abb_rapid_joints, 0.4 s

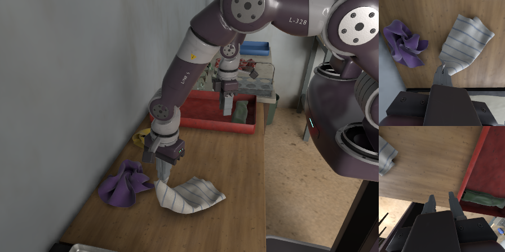R joints -7 25 29 108 0 18 -19, 395 -150 947, 0 0 -100, 43 -90 0, 35. L joints 0 40 30 80 2 24 -107, 513 183 911, 10 -2 -100, -96 26 -10, 3. Torso joints 783. Base. Camera 297 685 1419, 23 -81 -55, -97 -26 -2
T_ROB_R: MoveAbsJ [-6.5,24.7,28.7,107.9,0.1,18.5,-19.2], vmax, fine, tool0;
T_ROB_R: g_MoveTo 34.5;
T_ROB_L: MoveAbsJ [-0.4,39.9,29.6,80.3,2.3,24.5,-106.8], vmax, fine, tool0;
T_ROB_L: g_MoveTo 2.6;
Set_torso [782.6];
Set_base [0.0,0.0,0.0];

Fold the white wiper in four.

T_ROB_L: MoveAbsJ [0.1,41.2,29.4,79.2,0.7,24.3,-105.5], vmax, fine, tool0;
T_ROB_L: g_MoveTo 0.0;
Set_base [0.0,0.1,0.0];
